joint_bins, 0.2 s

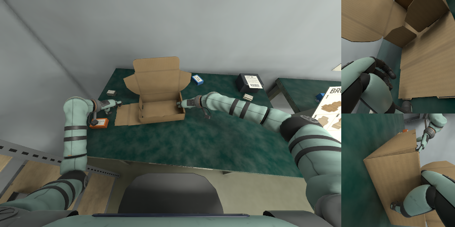R joints 56 47 -66 88 99 -25 -66, 552 -68 807, 53 20 -82, -9 98 18, 3, tips 10 38 103, 19 52 104, 4 55 105. L joints 20 21 16 99 74 -92 -26, 519 315 812, 25 4 -97, -67 72 -14, 31, tips 13 -9 93, 13 -68 92, 5 -36 63. Torso joints 234. Base. Head 0 49. Camera 139 1 1346, 55 0 -83, 0 -100 0

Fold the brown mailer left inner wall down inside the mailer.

128 128 128 128 128 128 128 0 128 128 128 128 128 128 128 128 128 127 127 128 124 127 132 122 94 128 126 127 128 129 128 128 128 128 128 128 128 128 128 128
